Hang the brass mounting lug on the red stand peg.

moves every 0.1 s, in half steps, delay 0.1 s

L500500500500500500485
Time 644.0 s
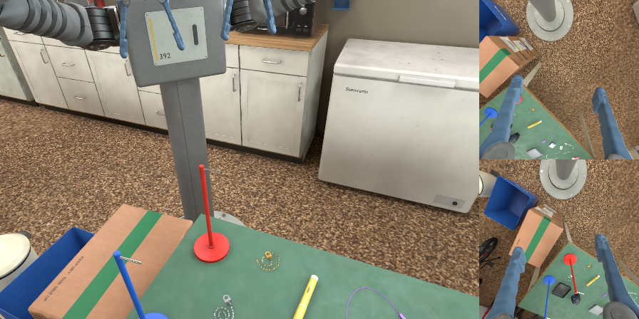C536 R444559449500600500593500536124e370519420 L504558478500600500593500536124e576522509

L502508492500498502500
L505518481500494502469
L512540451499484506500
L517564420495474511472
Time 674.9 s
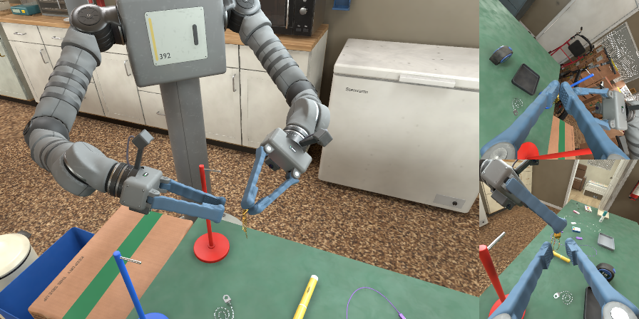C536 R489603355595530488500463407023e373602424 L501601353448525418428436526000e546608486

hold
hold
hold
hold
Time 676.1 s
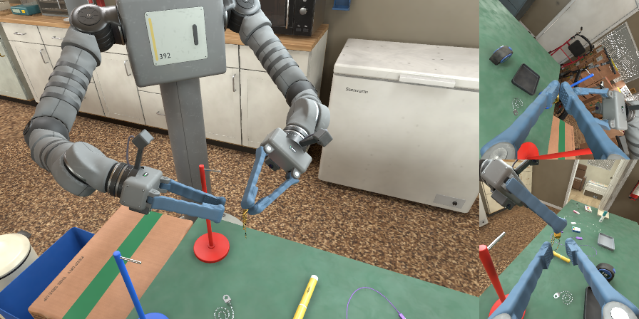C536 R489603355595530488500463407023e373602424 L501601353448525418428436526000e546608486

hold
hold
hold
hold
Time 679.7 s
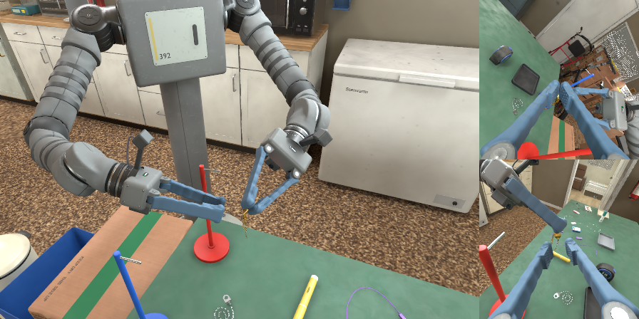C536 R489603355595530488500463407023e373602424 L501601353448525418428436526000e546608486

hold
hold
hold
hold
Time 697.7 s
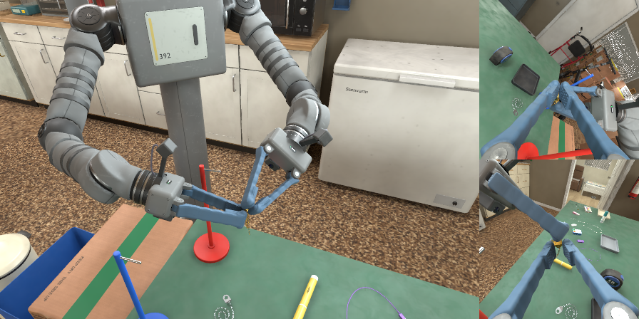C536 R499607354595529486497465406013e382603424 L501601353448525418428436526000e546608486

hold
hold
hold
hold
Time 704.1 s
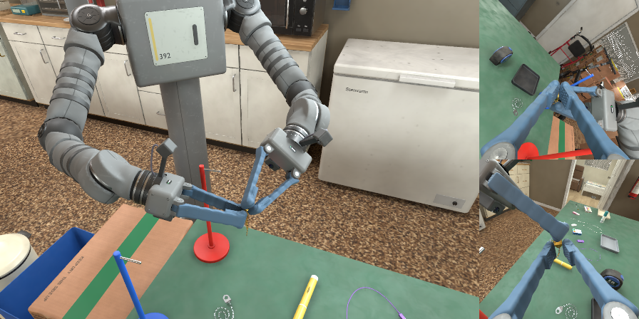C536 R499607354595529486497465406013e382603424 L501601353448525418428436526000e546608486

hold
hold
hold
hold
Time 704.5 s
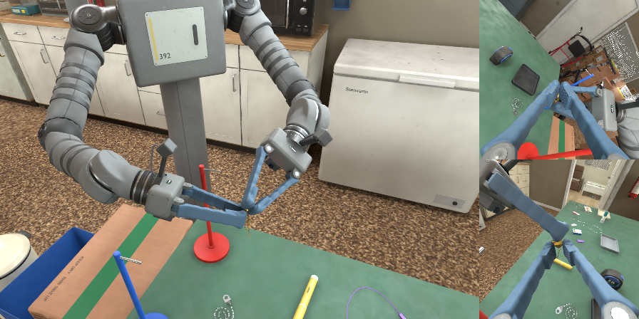C536 R499607354595529486497465406013e382603424 L501601353448525418428436526000e546608486

hold
hold
hold
hold
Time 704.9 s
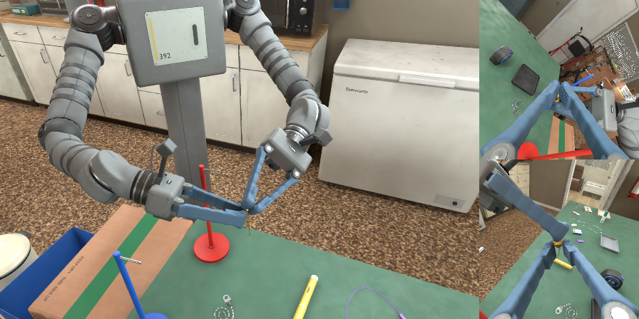C536 R499607354595529486497465406013e382603424 L501601353448525418428436526000e546608486

hold
hold
hold
hold
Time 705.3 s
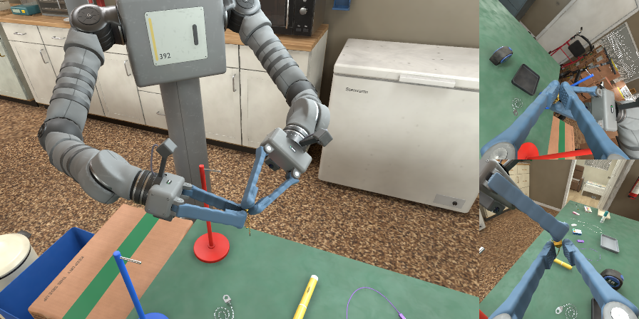C536 R499607354595529486497465406013e382603424 L501601353448525418428436526000e546608486

hold
hold
hold
hold
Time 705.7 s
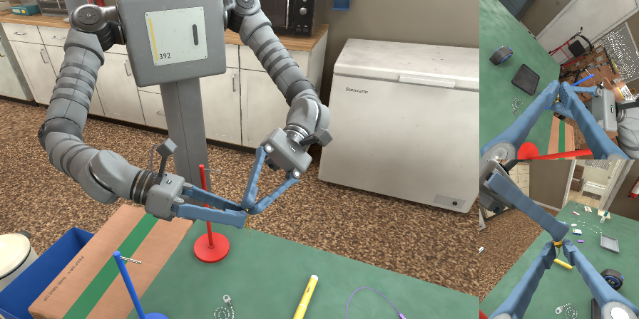C536 R499607354595529486497465406013e382603424 L501601353448525418428436526000e546608486

hold
hold
hold
hold
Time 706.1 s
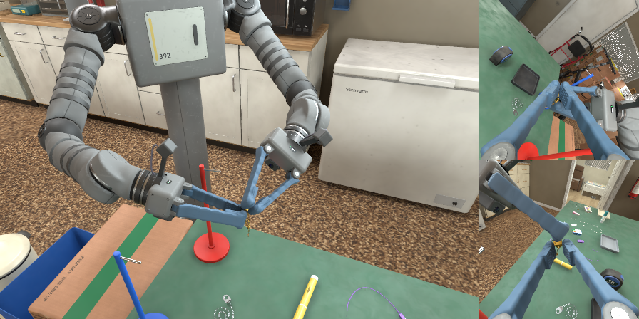C536 R499607354595529486497465406013e382603424 L501601353448525418428436526000e546608486

hold
hold
hold
hold
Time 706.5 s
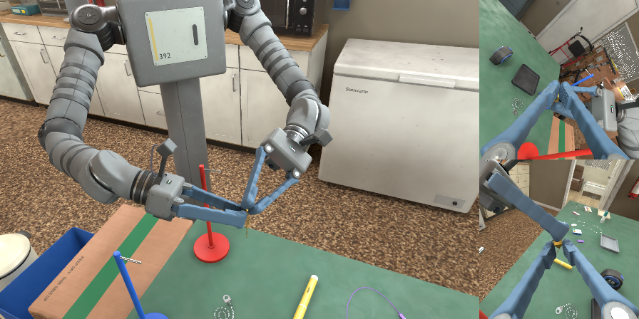C536 R499607354595529486497465406013e382603424 L501601353448525418428436526000e546608486

hold
hold
hold
hold
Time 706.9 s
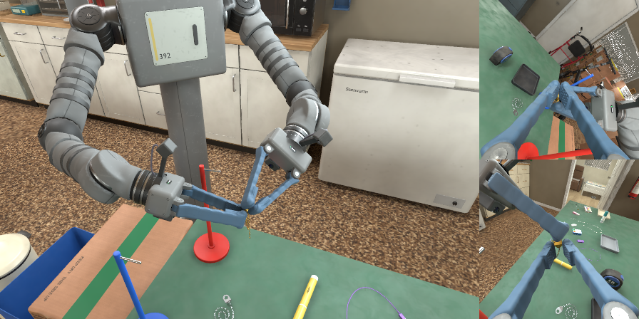C536 R499607354595529486497465406013e382603424 L501601353448525418428436526000e546608486

L500500502500500500510
L500500502500500500508
hold
hold
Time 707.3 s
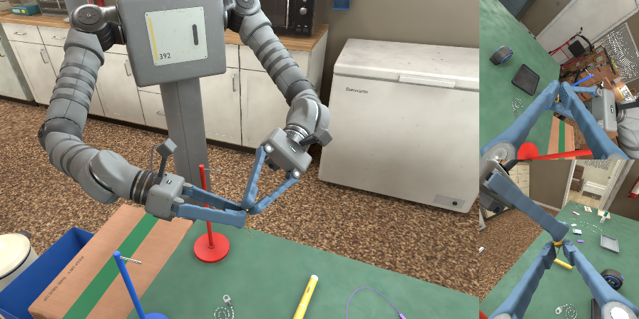C536 R499607354595528486497465406013e382603424 L501601353448525418428436526004e546608486

hold
hold
L504496501
L509492506
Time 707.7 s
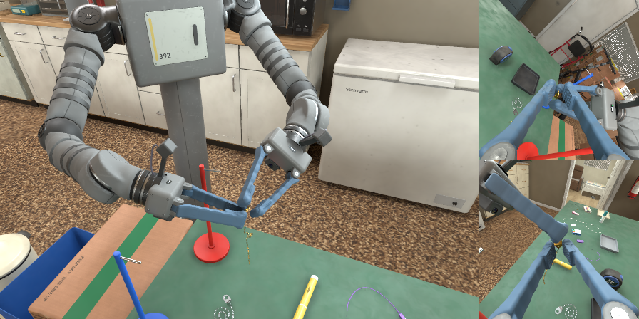C536 R499606354595528486497465406013e382603424 L501601353448525418428436526014e546608486

L518486519
L531476534
R500494502504502499500 L539468551500500500526
R497482505511506498500 L545460569
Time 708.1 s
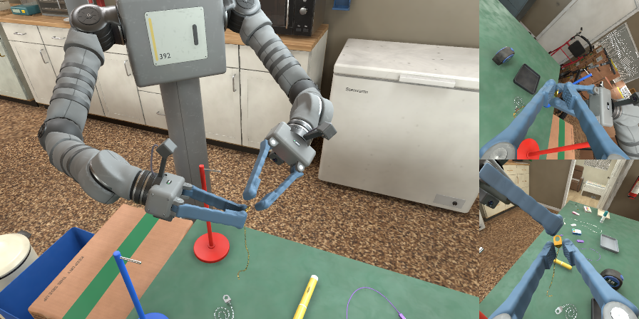C536 R499606354595528486497466406013e382603424 L505598358449525418428436526014e551608490

R494464515526512494500 L543460576e550506557
R493446527546520488500 L541464576
R495438538564528482500 L530470563
R496438542573530479500 L524478545
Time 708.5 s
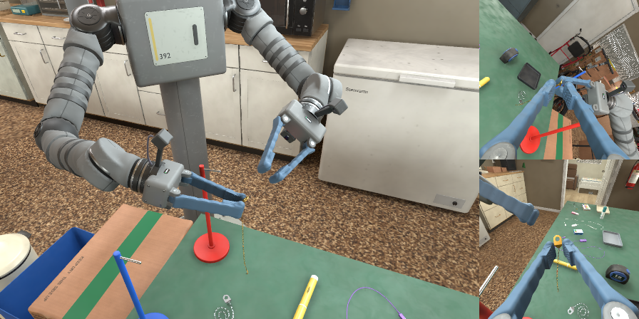C536 R498599358595527483486488402013e378603424 L512592370449525418428436526014e559609499

R497444545576532475500e481524518 L514486528
R499454545578532474500e490532522
R501462546578532474500e500540527
R501466546579530472500
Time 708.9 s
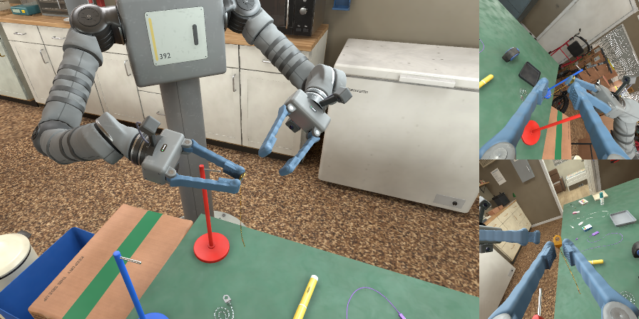C536 R498591365594523476469533411013e375608428 L514590374448525418428436526040e561608502

R503468546577530469500
R503472546578528467500
R504478544578528467500 L500500500
R504482544578526465500
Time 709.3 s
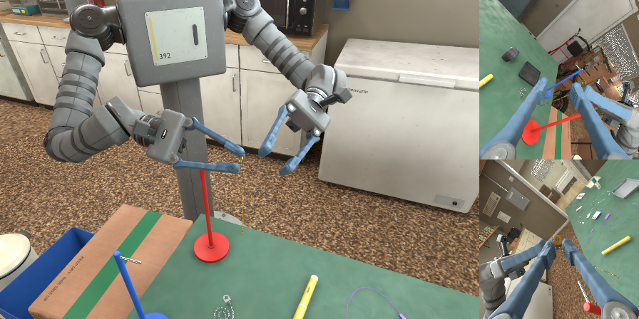C536 R498586373594519470466573440013e378616434 L514590374448525418428436526040e561608502

R504486544576526465500
R504490544577526463500
R504494544577526463500
R504498544577524461500
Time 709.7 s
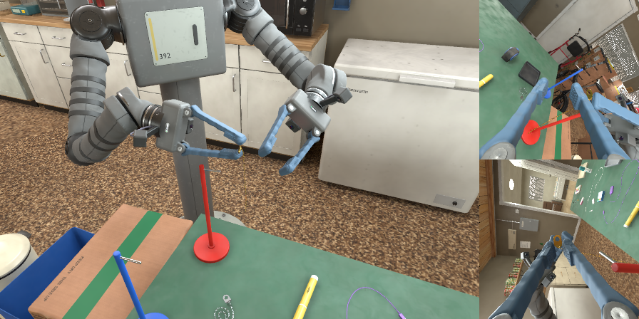C536 R499584379592515465476594477013e384624440 L514590374448525418428436526040e561608502

R498510541571522464500
R491530537562518466500
R481548520545514474500
R475558494
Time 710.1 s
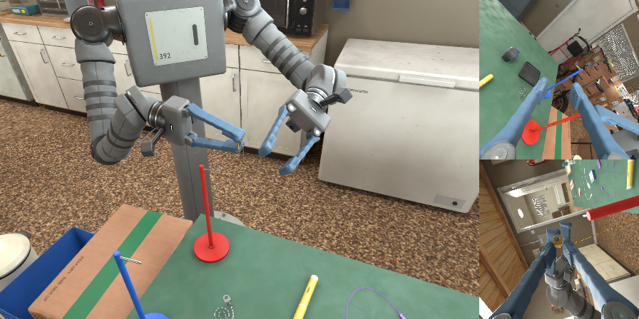C536 R497588386590511459498598521013e395636458 L514590374448525418428436526040e561608502

R475554475
R478542470
R487526478
hold
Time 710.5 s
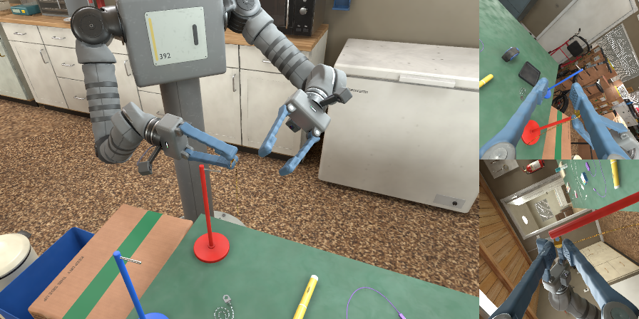C536 R494595383590511458501597526013e392638462 L514590374448525418428436526040e561608502

hold
hold
hold
hold
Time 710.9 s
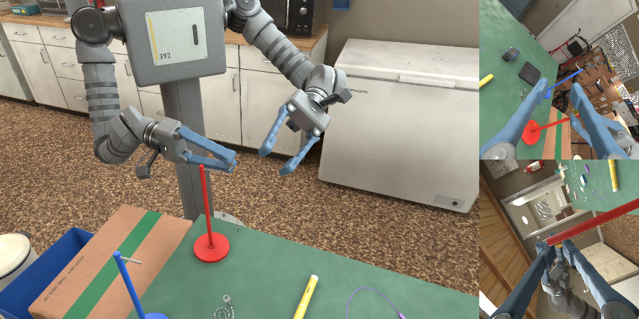C536 R494596382590511458501597525013e392638462 L514590374448525418428436526040e561608502

hold
hold
hold
hold
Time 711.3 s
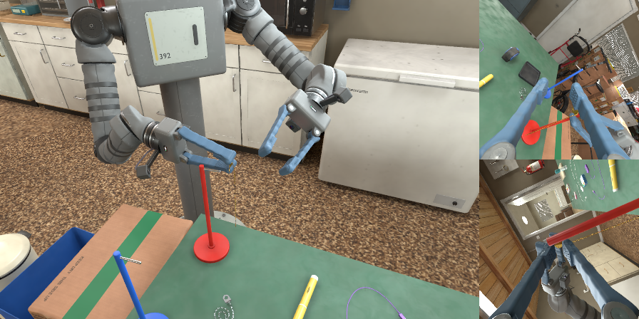C536 R494596382590511458500597525013e392638461 L514590374448525418428436526040e561608502

hold
hold
hold
hold
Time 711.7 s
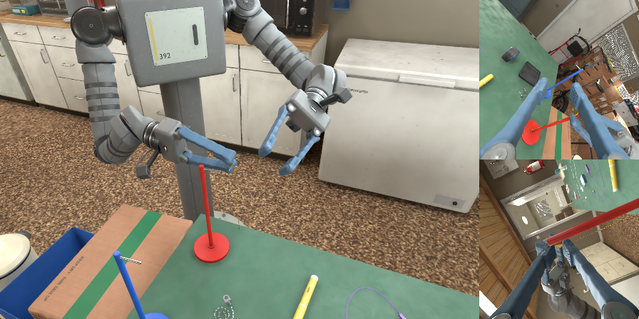C536 R494596382590511458500597525013e392638461 L514590374448525418428436526040e561608502

hold
hold
hold
hold
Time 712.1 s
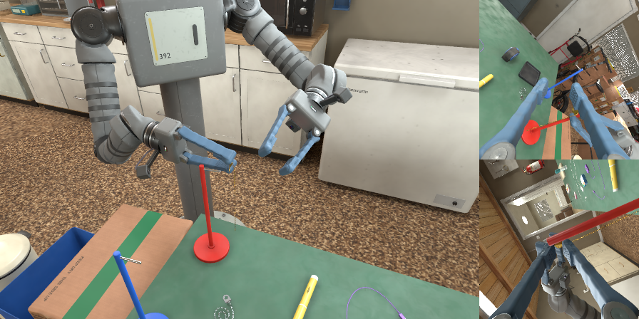C536 R494596382590511458500597525013e392638461 L514590374448525418428436526040e561608502

hold
hold
hold
hold
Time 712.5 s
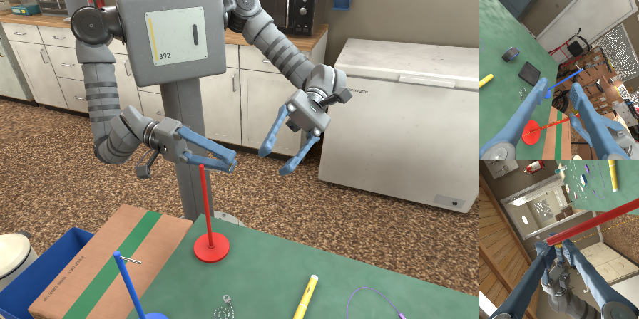C536 R494596382590511458500597525013e392638461 L514590374448525418428436526040e561608502

hold
hold
hold
hold
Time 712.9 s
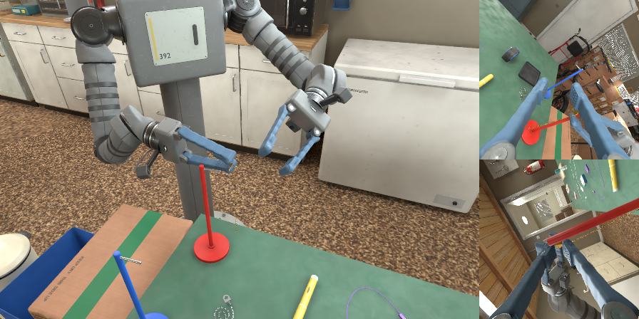C536 R494596382590511458500597525013e392638461 L514590374448525418428436526040e561608502

hold
hold
hold
hold
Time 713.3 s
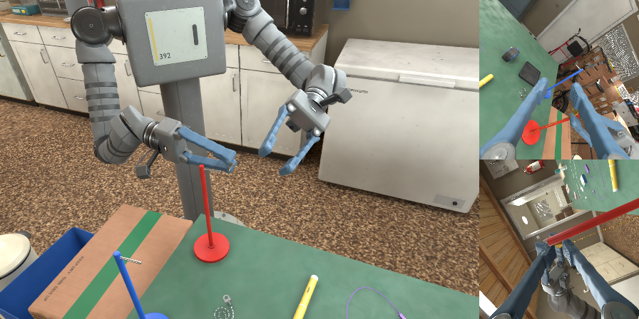C536 R494596382590511458500597525013e392638461 L514590374448525418428436526040e561608502

hold
hold
hold
hold
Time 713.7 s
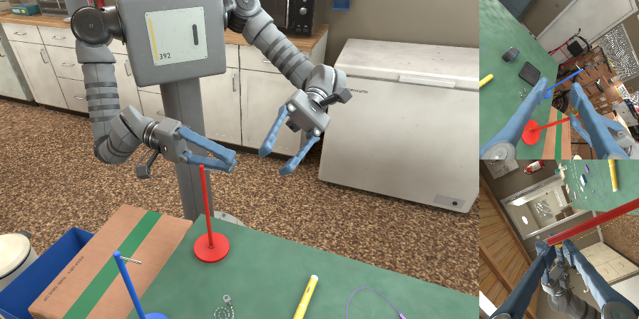C536 R494596382590511458500597525013e392638461 L514590374448525418428436526040e561608502

hold
hold
hold
hold
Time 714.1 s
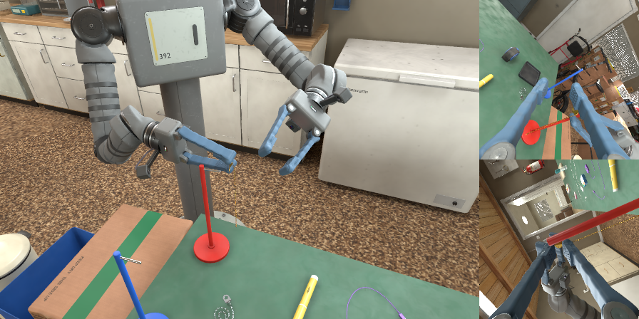C536 R494596382590511458500597525013e392638461 L514590374448525418428436526040e561608502

hold
hold
hold
hold
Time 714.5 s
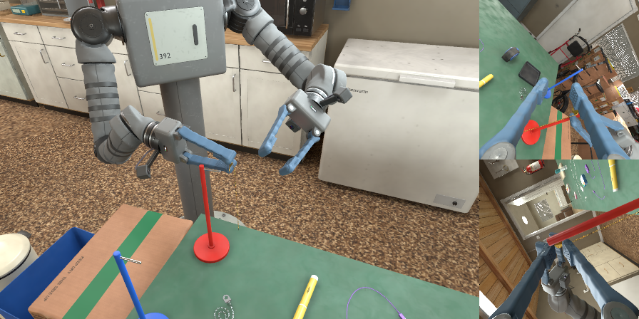C536 R494596382590511458500597525013e392638461 L514590374448525418428436526040e561608502

hold
hold
hold
hold
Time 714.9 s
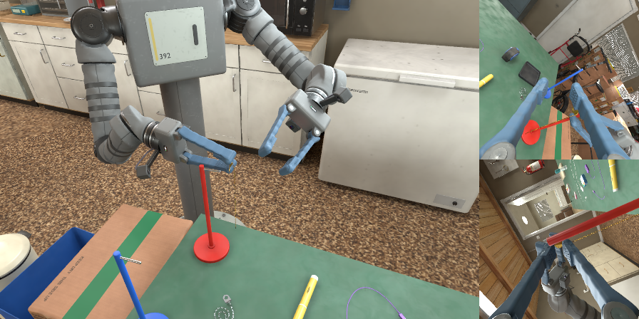C536 R494596382590511458500597525013e392638461 L514590374448525418428436526040e561608502

hold
hold
hold
hold
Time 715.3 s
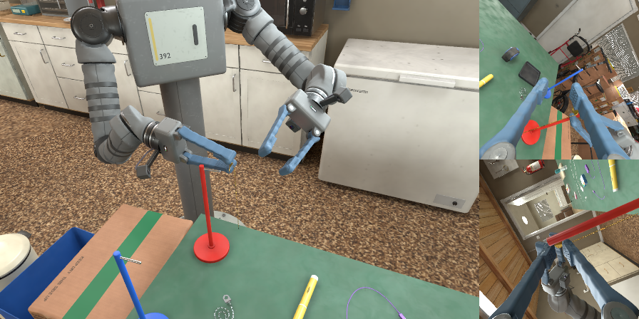C536 R494596382590511458500597525013e392638461 L514590374448525418428436526040e561608502

hold
hold
hold
hold
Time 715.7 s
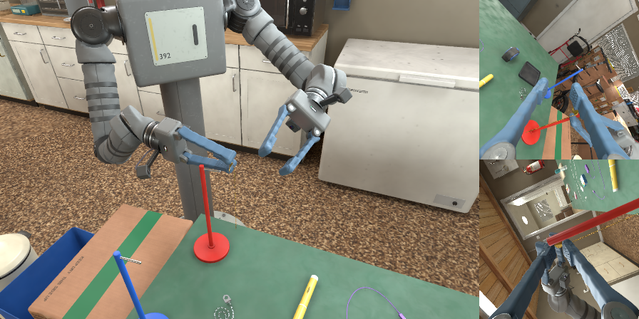C536 R494596382590511458500597525013e392638461 L514590374448525418428436526040e561608502

hold
hold
hold
hold
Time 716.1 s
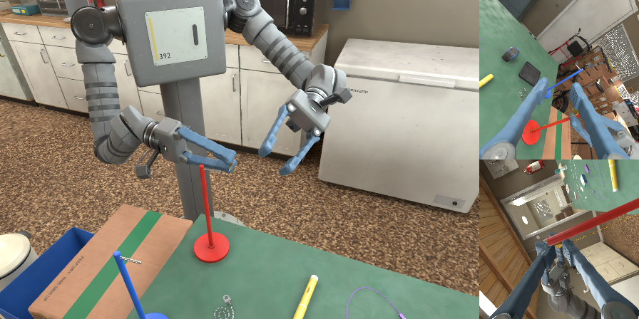C536 R494596382590511458500597525013e392638461 L514590374448525418428436526040e561608502

hold
hold
hold
hold
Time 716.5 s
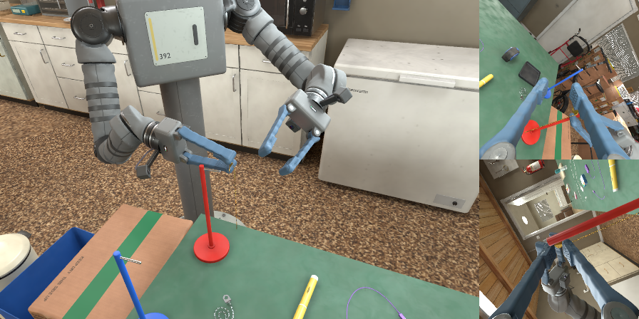C536 R494596382590511458500597525013e392638461 L514590374448525418428436526040e561608502

hold
hold
hold
hold
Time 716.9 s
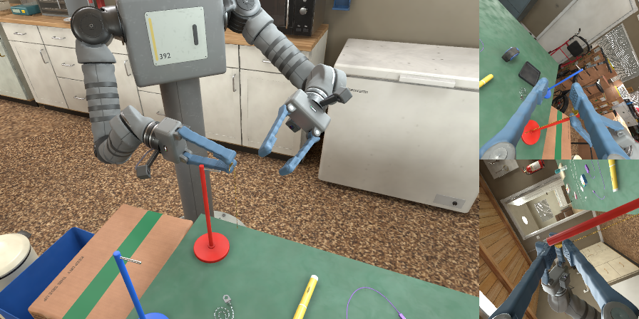C536 R494596382590511458500597525013e392638461 L514590374448525418428436526040e561608502

hold
hold
hold
hold
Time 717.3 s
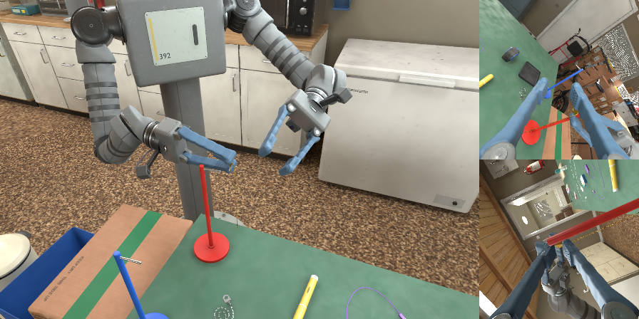C536 R494596382590511458500597525013e392638461 L514590374448525418428436526040e561608502

hold
R497500497
R491500494
R486502490
R482502489
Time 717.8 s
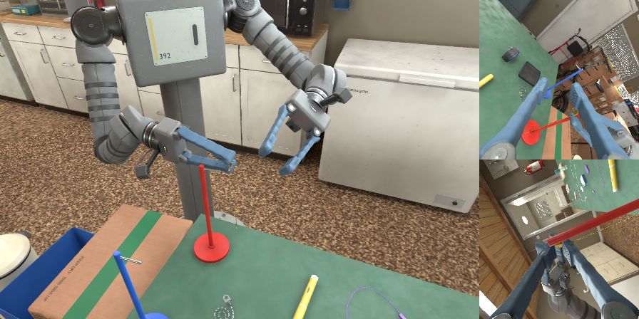C536 R493596382590511458501597525013e391638461 L514590374448525418428436526040e561608502

R481502493
R482502498
R485500501
R485500503
